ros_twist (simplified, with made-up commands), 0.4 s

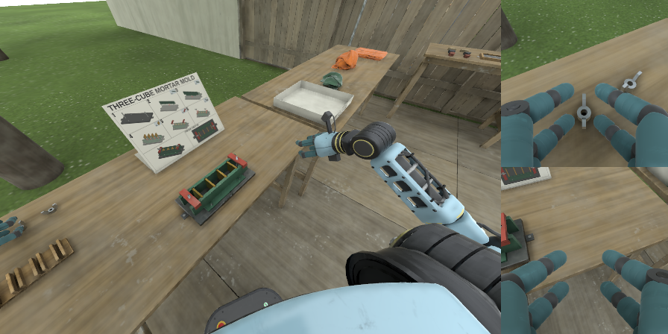R 470 -370 177, 76 11 -64, 14 -99 0, 34, tips 19 -25 131, 19 25 131, -19 25 131, -19 -25 131. L 595 610 45, 84 -3 -54, -4 -100 0, 19, tips 19 18 131, 19 -18 131, -19 -18 131, -19 18 131. Base. Camera 125 -28 562, 62 -24 -75, -36 -93 0

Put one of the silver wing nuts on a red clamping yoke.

right_twist: {linear: {x: 0.000, y: 0.000, z: 0.000}, angular: {x: 0.00, y: 0.00, z: 0.00}}
right_gripper: {position: 0.033}
right_thumb: {thumb_x: 0.000, thumb_y: 0.000, thumb_z: 0.000}
right_index: {index_x: 0.000, index_y: 0.000, index_z: 0.000}
right_middle: {middle_x: 0.000, middle_y: 0.000, middle_z: 0.000}
right_ring: {ring_x: 0.000, ring_y: 0.000, ring_z: 0.000}
left_twist: {linear: {x: 0.000, y: 0.001, z: -0.009}, angular: {x: 0.00, y: 0.00, z: 0.00}}
left_gripper: {position: 0.020}
left_thumb: {thumb_x: 0.000, thumb_y: 0.000, thumb_z: 0.000}
left_index: {index_x: 0.000, index_y: 0.000, index_z: 0.000}
left_middle: {middle_x: 0.000, middle_y: 0.000, middle_z: 0.000}
left_ring: {ring_x: 0.000, ring_y: 0.000, ring_z: 0.000}
cmd_vel: {linear: {x: 0.000, y: 0.000}, angular: {z: 0.000}}
